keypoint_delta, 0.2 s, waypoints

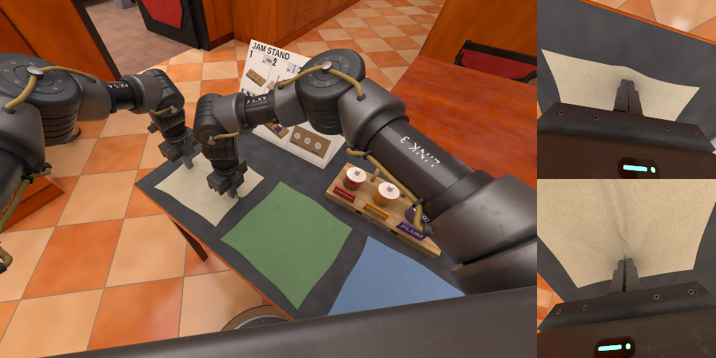R -111 571 382, 0 100 1, 59 -1 81, 2. L -271 571 498, 0 100 0, 59 0 81, 0. Base. Head -7 53. Camera 584, 0 79 61, 100 0 0

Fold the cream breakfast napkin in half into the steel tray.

R500501500497500497503500504 L500493502514501519485501478 B500500500
